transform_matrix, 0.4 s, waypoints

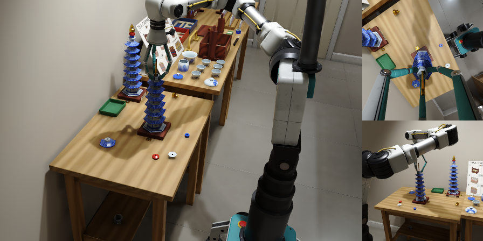R 556 -183 277, 0 1 -100, -48 88 1, 28, tips 0 -21 199, 17 10 199, -18 10 199. Base. Camera 152 1132 979, 18 -81 -55, -97 -25 6
matrix: -0.878 -0.479 -0.001 0.556 -0.479 0.878 0.015 -0.183 -0.006 0.014 -1.000 0.277; gripper: 0.028; thumb: 0.000 -0.021 0.199; index: 0.017 0.010 0.199; middle: -0.018 0.010 0.199
base: 0.000 0.000 0.000

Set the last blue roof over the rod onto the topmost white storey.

matrix: -0.879 -0.477 -0.002 0.556 -0.477 0.879 0.013 -0.182 -0.004 0.013 -1.000 0.292; gripper: 0.031; thumb: 0.000 -0.022 0.200; index: 0.019 0.011 0.199; middle: -0.019 0.010 0.199
